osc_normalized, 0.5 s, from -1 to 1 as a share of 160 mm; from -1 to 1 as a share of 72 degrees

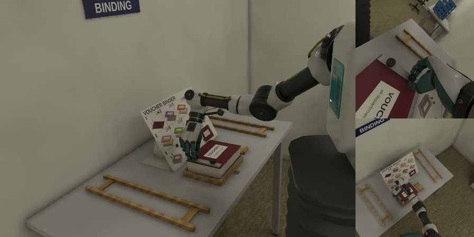R 476 -436 95, 0 0 -100, 28 96 0, 21, tips 15 29 125, 24 66 126, 6 64 125, -10 40 66, -21 39 59. Base. Camera 235 659 696, 25 -90 -36, -97 -23 -9

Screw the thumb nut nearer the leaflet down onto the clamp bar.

[-0.016, -0.001, -0.002, -0.004, 0.001, -0.512, 0.97, 0.015, 0.147, -0.055, -0.014, -0.081, -0.030, -0.005, -0.077, -0.036, 0.000, -0.001, -0.032, 0.002, 0.000, -0.018, 0.000, 0.000, 0.000]
